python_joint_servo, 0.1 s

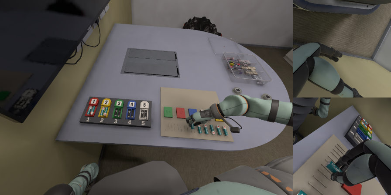R joints -23 92 -4 127 -77 38 105, 285 -322 809, 2 5 -100, 35 94 5, 9, tips 12 28 105, 17 49 106, 3 49 106. L joints 25 1 -1 11 11 -89 1, 109 304 469, -79 60 -5, 8 19 98, 81, tips 13 10 103, 18 -89 104, 3 -90 105. Torso joints 214. Base. Head -17 46. Camera 149 -25 1327, 54 -21 -81, -29 -96 5
right.servo_j([-0.398, 1.600, -0.071, 2.209, -1.347, 0.663, 1.841])
right.gripper.move(0.009)
right.move_thumb(0.012, 0.028, 0.105)
right.move_index(0.017, 0.049, 0.106)
right.move_middle(0.003, 0.049, 0.106)
left.servo_j([0.428, 0.016, -0.017, 0.189, 0.186, -1.550, 0.019])
left.gripper.move(0.081)
left.move_thumb(0.013, 0.010, 0.103)
left.move_index(0.018, -0.089, 0.104)
left.move_middle(0.003, -0.090, 0.105)
torso.move(0.214)
base.move(0.000, 0.000, 0.000)
head.move(-0.300, 0.799)

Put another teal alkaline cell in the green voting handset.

right.servo_j([-0.097, 1.572, -0.317, 2.264, -1.564, 0.653, 2.119])
right.gripper.move(0.000)
right.move_thumb(0.014, 0.045, 0.099)
right.move_index(0.017, 0.038, 0.101)
right.move_middle(0.004, 0.043, 0.103)
